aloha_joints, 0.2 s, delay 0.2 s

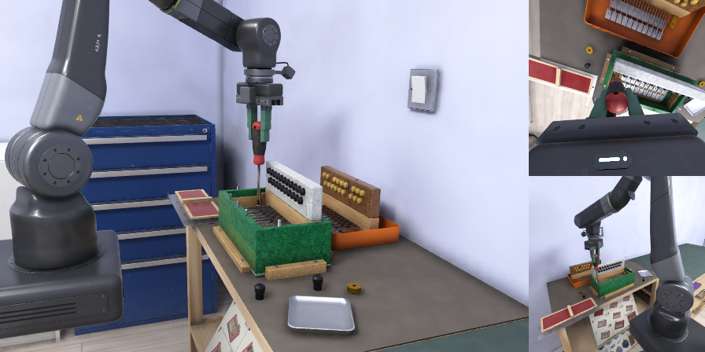R joints -25 24 87 0 69 0, 496 130 229, 0 0 -100, 41 -91 0, 31. Torso joints 487. Base. Camera 161 -893 387, 32 92 -23, 95 -32 1
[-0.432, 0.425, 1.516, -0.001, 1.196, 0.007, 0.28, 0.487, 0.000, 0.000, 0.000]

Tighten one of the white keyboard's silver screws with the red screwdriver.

[-0.431, 0.432, 1.518, 0.008, 1.194, 0.910, 0.20, 0.487, 0.000, 0.000, 0.000]
